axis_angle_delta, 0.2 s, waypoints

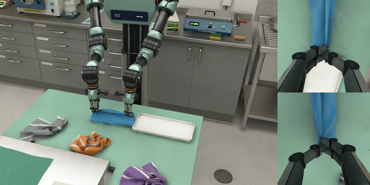R 586 -98 916, -2 6 -100, 100 0 -2, 0, tips 0 -5 145, 12 1 146, -12 5 147. L 588 84 917, -2 -6 -100, -100 4 1, 0, tips 0 6 145, 12 -1 146, -12 -5 147. Base. Camera 1834 333 1884, -83 -13 -55, -16 99 1

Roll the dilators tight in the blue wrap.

right position: 0.1 0.0 0.7; rotation: 0.03 1.00 0.00 1.1; thumb: 0.0 2.6 -1.7; index: 0.0 -2.0 -1.1; middle: 0.0 -2.1 -1.2
left position: 0.0 0.0 0.7; rotation: 0.03 1.00 0.00 1.1; thumb: 0.0 -2.5 -1.6; index: 0.0 1.9 -1.1; middle: 0.0 2.0 -1.1
base: 0.0 0.0 0.0
